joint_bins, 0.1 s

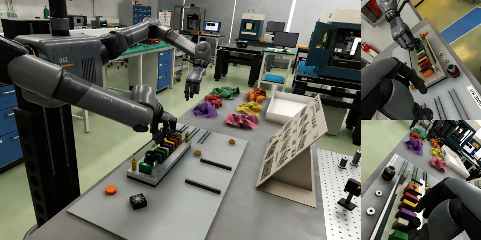R joints 93 60 -107 101 -37 29 122, 499 12 120, -2 11 -99, 18 98 10, 30, tips 17 23 124, 26 70 125, 6 70 125, -13 40 67. L joints 101 104 -117 100 -35 64 92, 467 319 188, 0 0 -100, -18 98 0, 14, tips 17 -25 124, 25 -67 124, 6 -44 75, -13 -40 66. Torso joints 655. Base. Camera 888 -692 545, -38 83 -40, 89 44 7

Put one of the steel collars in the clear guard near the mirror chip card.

133 130 129 129 129 132 131 80 128 128 128 128 128 128 128 128 128 128 128 128 128 128 128 128 128 128 128 36 128 128 128 128 128 128 128 128 128 128 128 128 128 128 128 128
